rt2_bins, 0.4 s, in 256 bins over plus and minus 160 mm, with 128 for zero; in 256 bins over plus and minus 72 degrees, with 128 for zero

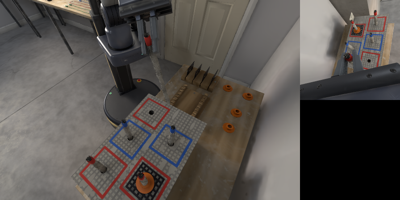R 590 -88 424, 64 -30 -71, -60 -77 -22, 14. Base. Camera 850 -227 609, -56 27 -79, 50 86 -6

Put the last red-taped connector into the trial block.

0 132 117 120 112 136 136 254 128 128 128
